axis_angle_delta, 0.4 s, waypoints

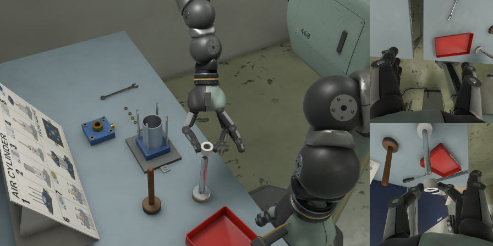R 468 41 206, 26 59 -77, -89 45 5, 24, tips 0 -23 144, 23 84 143, 0 19 146, -23 78 145. L 536 401 340, 0 0 -100, 0 -100 0, 126, tips 0 76 145, 23 -74 147, 0 -74 147, -23 -74 147. Base. Camera 866 606 996, -35 -60 -72, -88 47 4

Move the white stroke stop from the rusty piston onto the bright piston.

right position: 0.1 -0.1 -0.7; gripper: 0.9; thumb: 0.0 0.9 -0.3; index: 0.0 0.5 -0.3; middle: 0.0 -1.3 -0.5; ring: 0.0 0.0 0.0
left position: 0.0 0.0 0.0; rotation: -0.95 0.32 -0.01 0.1
base: 0.0 0.0 0.0
